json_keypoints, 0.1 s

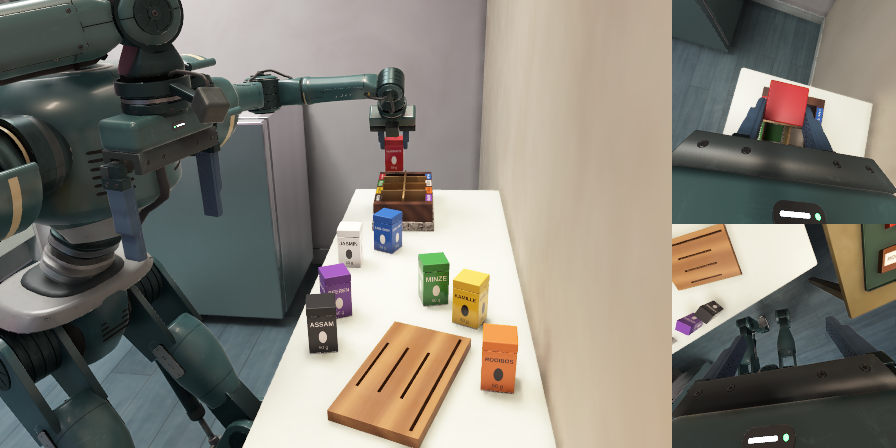R 366 -199 331, 0 0 -100, 0 -100 0, 110. L 235 750 162, -19 55 -82, 95 32 0, 47. Base. Camera 775 -619 557, -43 82 -39, 89 45 -5
{"right": {"points": [366.0, -198.9, 451.4, 366.0, -133.8, 331.4, 366.0, -263.8, 331.4]}, "left": {"points": [257.7, 684.9, 260.0, 267.1, 761.2, 161.9, 203.3, 739.4, 162.1]}, "base": [0.0, 0.0, 0.000]}

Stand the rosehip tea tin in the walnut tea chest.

{"right": {"points": [366.1, -198.8, 451.4, 366.1, -133.7, 331.4, 366.0, -263.7, 331.3]}, "left": {"points": [260.2, 685.9, 235.2, 265.5, 761.1, 137.0, 207.5, 740.9, 137.5]}, "base": [0.0, 0.2, 0.000]}
